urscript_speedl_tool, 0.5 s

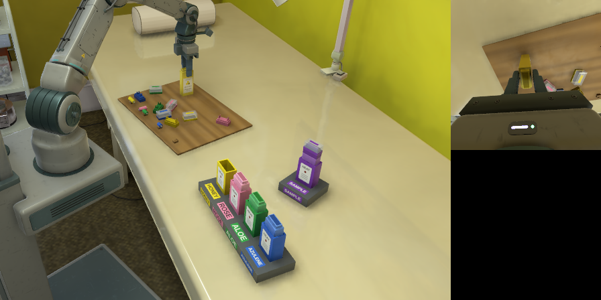R -111 780 1565, 1 100 0, 47 0 -88, 28. Base. Camera 886, 3 59 81, 100 -4 0

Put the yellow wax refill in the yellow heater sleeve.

speedl(in_tool([-0.002, 0.003, -0.048, 0.00, 0.00, 0.00]), a=5)
rq_move(208)
set_base([0.000, 0.000, 0.000])
